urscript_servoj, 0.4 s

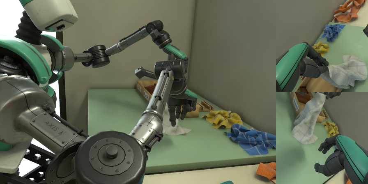R joints 79 47 -56 115 68 -67 16, 543 -55 108, 9 10 -99, 70 71 13, 37, tips 15 21 124, 23 72 126, 6 73 125, -10 40 66, -22 39 59. L joints 99 45 -59 96 75 -82 20, 613 147 204, 0 0 -100, -90 45 0, 0, tips 14 -38 125, 25 -47 125, 5 -49 125, -10 -43 56, -22 -41 51. Torso joints 140. Base. Camera 261 -689 377, 22 94 -26, 98 -21 4
servoj([1.3761, 0.8161, -0.9761, 2.0102, 1.1786, -1.1607, 0.2837]) # right
rq_move(158) # right
set_thumb([0.015, 0.021, 0.124]) # right
set_index([0.023, 0.072, 0.126]) # right
set_middle([0.006, 0.073, 0.125]) # right
set_ring([-0.010, 0.040, 0.066]) # right
set_little([-0.022, 0.039, 0.059]) # right
servoj([1.7306, 0.7874, -1.0365, 1.6716, 1.3032, -1.4261, 0.3558]) # left
rq_move(255) # left
set_thumb([0.014, -0.038, 0.125]) # left
set_index([0.025, -0.047, 0.125]) # left
set_middle([0.005, -0.049, 0.125]) # left
set_ring([-0.010, -0.043, 0.056]) # left
set_little([-0.022, -0.041, 0.051]) # left
set_torso([0.140])
set_base([0.000, 0.000, 0.0000])

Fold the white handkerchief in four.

servoj([1.4277, 0.6841, -1.0521, 2.0630, 0.9807, -1.3475, 0.6256]) # right
rq_move(160) # right
set_thumb([0.015, 0.023, 0.124]) # right
set_index([0.023, 0.070, 0.125]) # right
set_middle([0.006, 0.072, 0.125]) # right
set_little([-0.021, 0.039, 0.059]) # right
servoj([1.6851, 0.7467, -1.0689, 1.5748, 1.2431, -1.3492, 0.3225]) # left
set_thumb([0.017, -0.057, 0.118]) # left
set_index([0.021, -0.038, 0.121]) # left
set_middle([0.005, -0.042, 0.121]) # left
set_little([-0.021, -0.041, 0.052]) # left
set_torso([0.141])
set_base([0.000, 0.000, 0.0001])
